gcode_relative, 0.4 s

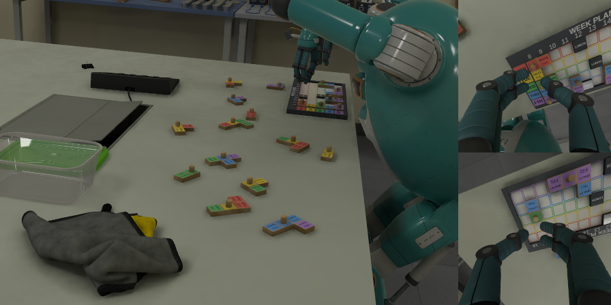R 255 -518 103, -1 0 -100, 25 97 -1, 16, tips 0 -18 146, 12 16 147, -12 16 147. L 307 -235 103, 1 0 -100, -45 -89 -1, 17, tips 0 18 146, 12 -16 147, -12 -16 146. Base. Camera 270 1588 539, 13 -92 -36, -98 -16 7

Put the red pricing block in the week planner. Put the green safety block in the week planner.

T1 G91 G1 X0.0 Y0.0 Z0.0 A0.0 B0.0 C0.0 S17.0
T2 G91 G1 X0.3 Y0.2 Z1.0 A0.0 B0.0 C0.0 S16.9
M100 (base) -10.2 -4.4 0.0
